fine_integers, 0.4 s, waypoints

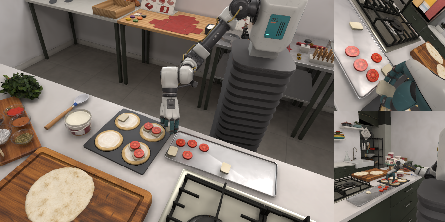R 519 -393 66, 0 0 -100, 96 27 0, 29, tips 14 24 124, 23 69 126, 7 69 125, -10 41 61, -21 40 55. Base. Camera 1235 -316 758, -76 -11 -64, -20 98 6
51852,-39326,6554,-18959,-24991,-7,2934,1444,2450,12431,2343,6873,12568,655,6894,12506,-954,4088,6083,-2119,3999,5507,0,0,0

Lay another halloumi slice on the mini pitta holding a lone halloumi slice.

48904,-54573,6459,-24057,-20213,47,1434,1453,2898,12344,2310,6675,12520,652,6713,12454,-965,4058,6098,-2086,3997,5492,1,0,0
